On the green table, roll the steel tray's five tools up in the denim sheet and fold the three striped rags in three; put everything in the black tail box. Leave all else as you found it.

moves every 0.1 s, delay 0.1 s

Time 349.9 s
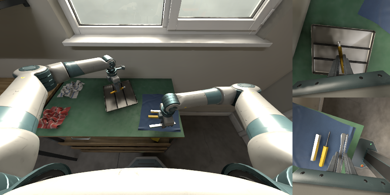C552 R526659317500600500513500401023e610587322 L438654389500600500555500417014e384568326 E500552

R496494544501508500500 L529482472499510500500
R496500542501508500500 L530486472500510500500
R497506537501507500500 L528490473500510500500
R497509532501506500500 L526492476500509500500
R498510525501505500500 L521495480499507500500
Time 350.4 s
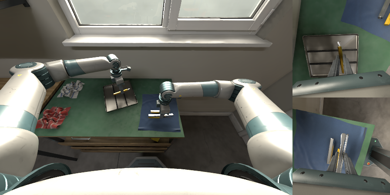C552 R524659335500600500502500400023e608583325 L450648379500600500543500410014e384565326 E500552

R498510519501504500500 L516497484499506499500
L510498490
hold
R500500501
hold
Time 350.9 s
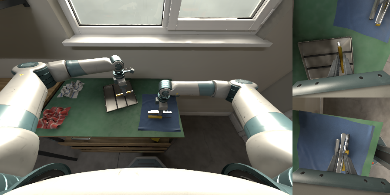C552 R524662341500600500498500400023e606585325 L455647374500600499537499407014e386565327 E500552

hold
hold
hold
hold
hold
hold
hold
R500498499
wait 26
R500501498
R500503498
R500506497
R500506498
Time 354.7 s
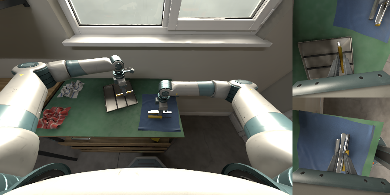C552 R524663341500600501498501400023e606585325 L455647374501600499537499407014e386565327 E500552

R500504498
hold
hold
hold
hold
R500498499500500500510
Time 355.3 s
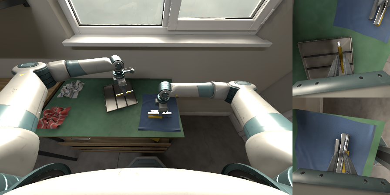C552 R524665340500600501498501400023e606586325 L455647374501600499537499407014e386565327 E500552

hold
hold
hold
hold
hold
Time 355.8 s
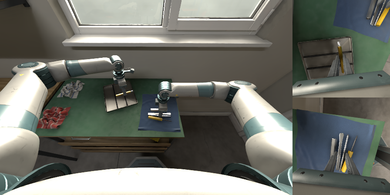C552 R524665341500600500498501400033e606586325 L455647374501600499537499407014e386565327 E500552

R501488499
R502477498
R507471496
R514474492500500500504
R528480486
R541485478499501501500
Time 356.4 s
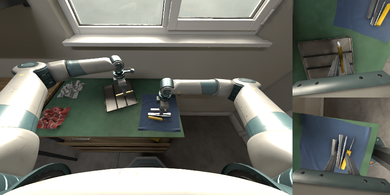C552 R526657340500600501498501400038e609582325 L455647374501600499537499407014e386565327 E500552

R553490471499501500503e551487469
R556493465499501500505e554488463
R550496462e548490463
R541499461
R529506462
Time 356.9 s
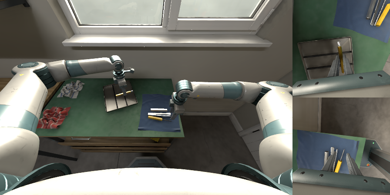C552 R545653329500600500497500400042e628577313 L455647374501600499537499407014e385565327 E500552

R519513464
R510516470
R505515477
R502509485
hold
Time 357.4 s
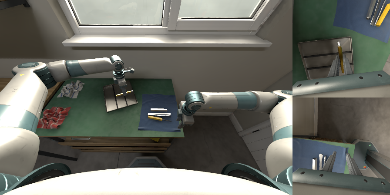C552 R553658315500600500497500400042e636580303 L455647374501600499537499407014e385565327 E500552

hold
hold
hold
R502498499 L509499494501502500500
R504497499 L520499490501504500500
R507495499 L535499484501507501500
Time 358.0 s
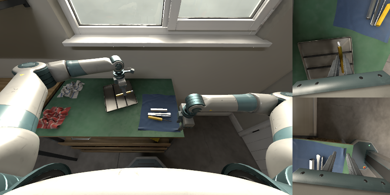C552 R554659314500600500497500400042e637580302 L457647374501600500536499407014e387565328 E500552

R510494499 L545499480500509501500e530501515
R511493499 L552499477500510500500e536501517
R511493499 L553499476500510500500
R510493499 L553500474500511500500
R509494499 L553500474500511500500
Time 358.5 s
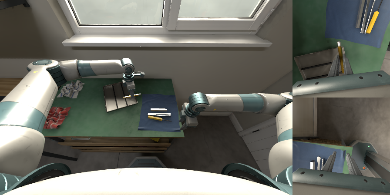C552 R557657314500600500497500400042e640578300 L473647367500600500526500403014e396565333 E500552

R508495499 L553500474500510500500
R508496499 L554501473500509500500
R507496499 L557504472500509499500
R507496499 L559507471500508499500e551509509
R507496499 L558511470500508499500e554510507
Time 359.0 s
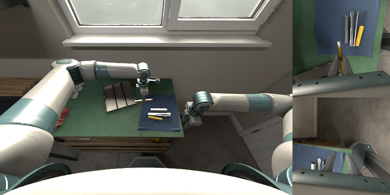C552 R561655314500600500497500400042e643576297 L495648357499600500512500401014e414568338 E500552

R506496499 L556515471500507500500
R505497499 L549519473500507500500
R503498499 L540522477500507499500
L528525482
L517528487501503499500
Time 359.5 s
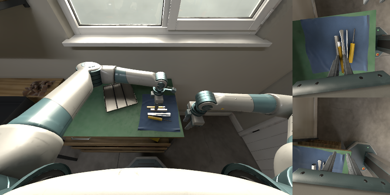C552 R563654314500600500497500400042e644574295 L517655346499600500501500400014e434573340 E500552

L509528491
L505525495
L502516497
hold
hold
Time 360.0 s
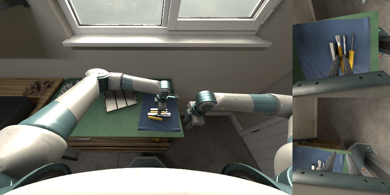C552 R563654314500600500497500400042e644574294 L522666343500600500499500400014e439581338 E500552

L499500499
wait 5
R498499498
hold
hold
hold
